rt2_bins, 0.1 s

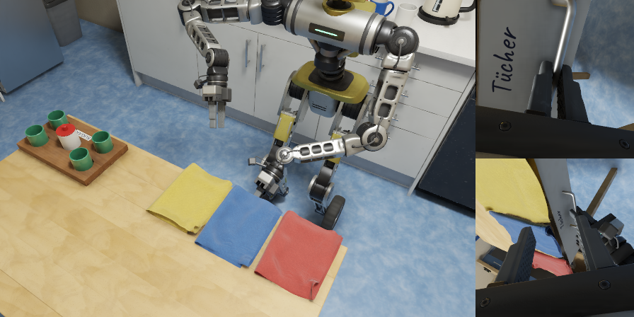R 455 -192 909, 54 34 -77, -82 0 -57, 44. L 552 -5 704, 87 -13 -47, -47 -1 -88, 8. Base. Camera 1186 333 1691, -59 -36 -72, -53 85 1

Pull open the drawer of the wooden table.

0 128 128 128 128 128 128 154 126 128 128 128 128 128 255 128 128 128
